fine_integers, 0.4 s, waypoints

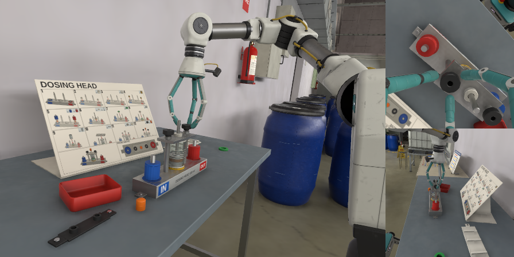R 527 -107 167, 0 5 -100, -26 96 5, 39, tips 0 -26 200, 23 13 200, -22 13 200. Base. Camera 113 584 308, 48 -85 -19, -86 -51 9
52710,-10719,16732,-4098,31106,792,3916,0,-2610,19995,2278,1267,19984,-2217,1315,19966,0,0,0

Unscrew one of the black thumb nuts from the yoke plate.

52787,-10731,16297,5482,31042,763,3905,0,-2557,19946,2331,1210,19977,-2222,1325,19960,-29,-61,0
